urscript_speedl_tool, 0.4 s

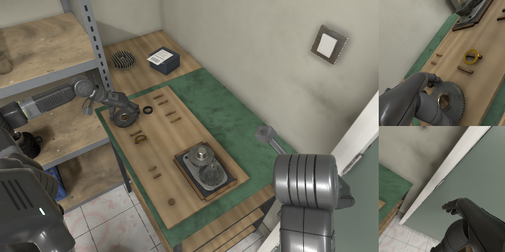R 244 495 228, 0 100 0, 89 0 45, 96, tips 15 -12 123, 21 106 124, 4 106 125, -13 107 122, -28 104 102. L -261 808 746, 7 99 11, -98 8 -15, 94, tips 15 8 124, 24 -100 125, 7 -101 125, -10 -40 66, -22 -39 60. Base. Camera 842, 1 76 65, 100 -2 0

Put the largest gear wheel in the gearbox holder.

speedl(in_tool([0.000, 0.000, 0.000, 0.00, 0.00, 0.00]), a=5) # right
rq_move(0) # right
set_thumb([0.000, 0.000, 0.000]) # right
set_index([0.000, 0.000, 0.000]) # right
set_middle([0.000, 0.000, 0.000]) # right
set_ring([0.000, 0.000, 0.000]) # right
set_little([0.000, 0.000, 0.000]) # right
speedl(in_tool([0.000, 0.000, 0.000, 0.00, 0.00, 0.00]), a=5) # left
rq_move(51) # left
set_thumb([-0.001, -0.042, 0.007]) # left
set_index([-0.001, 0.023, 0.004]) # left
set_middle([0.000, 0.019, 0.001]) # left
set_ring([0.000, 0.001, -0.005]) # left
set_little([0.002, 0.000, -0.005]) # left
set_base([0.000, 0.000, 0.000])
